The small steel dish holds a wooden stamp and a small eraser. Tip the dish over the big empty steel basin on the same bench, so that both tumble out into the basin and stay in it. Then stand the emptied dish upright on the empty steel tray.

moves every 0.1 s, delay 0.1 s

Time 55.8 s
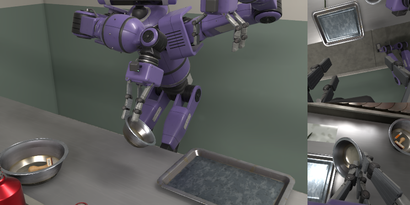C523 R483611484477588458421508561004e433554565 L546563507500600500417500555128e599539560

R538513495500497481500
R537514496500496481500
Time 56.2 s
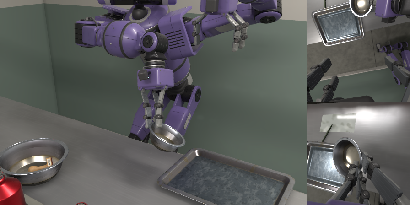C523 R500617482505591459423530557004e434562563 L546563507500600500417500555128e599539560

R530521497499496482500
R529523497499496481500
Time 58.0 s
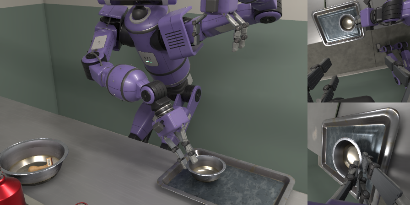C523 R526648480548578461439562549007e439593566 L546563507500600500417500555128e599539560

hold
hold
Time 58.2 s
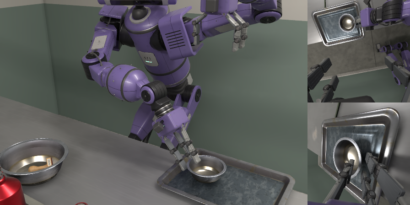C523 R526648480548578461439562549026e439593566 L546563507500600500417500555128e599539560

R499500500
R497495502
R494489505500500500540e488492499
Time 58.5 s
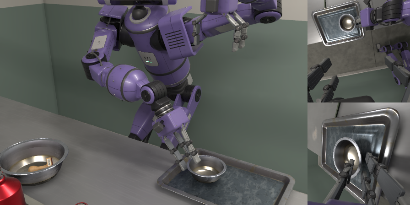C523 R526648480548578461439562549026e438593566 L546563507500600500417500555128e599539560

R489478509500499500540e478486500
R485469513500499500540
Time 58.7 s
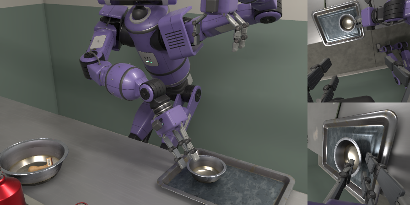C523 R524645481548578461439562549026e436592565 L546563506500600500417500555128e599539560

R484462513500500500540
R487459511500500500540
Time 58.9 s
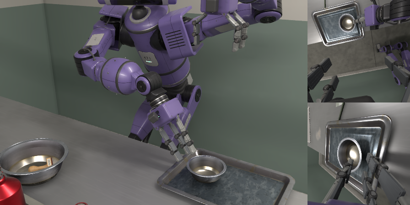C523 R521639484548578461439562549038e430588565 L546563507500600500417500555128e599539560

R490459509501500500540
R492461507501500500540
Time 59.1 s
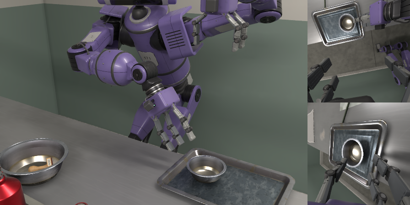C523 R518630486548578460439563549066e424584566 L546563507500600500417500555128e600539560

R495470504501499500540
R498482502500499500540
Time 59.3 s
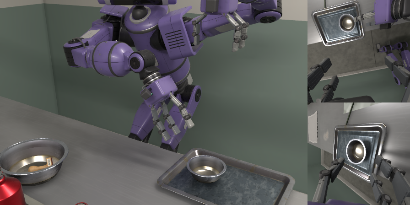C523 R516621488548578461439562549086e422579566 L546563507500600500417500555128e599539560

R499492501500500500523
hold
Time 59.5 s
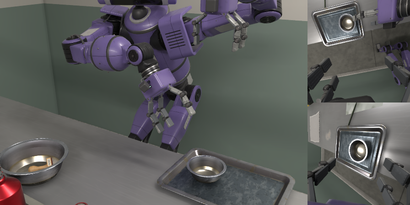C523 R516617488548578461439562549123e421577566 L546563507500600500417500555128e599539560

hold
hold
